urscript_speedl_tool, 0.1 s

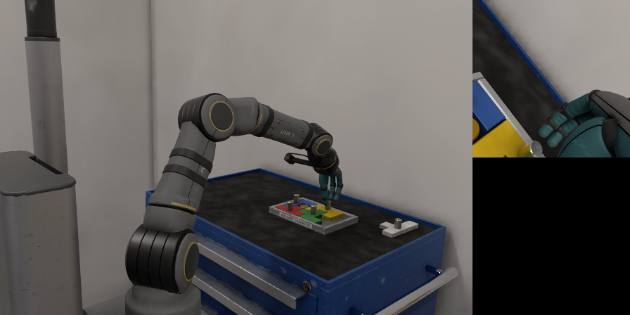R 255 388 1157, 5 100 8, 64 -10 76, 24, tips 13 21 105, 20 58 106, 5 57 106. Base. Camera 437, 1 24 97, 100 -3 0

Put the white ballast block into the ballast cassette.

speedl(in_tool([-0.155, 0.024, -0.059, -0.24, -0.01, 0.07]), a=5)
rq_move(168)
set_thumb([0.000, 0.000, 0.000])
set_index([0.000, 0.000, 0.000])
set_middle([0.000, 0.000, 0.000])
set_base([0.000, 0.000, 0.00])
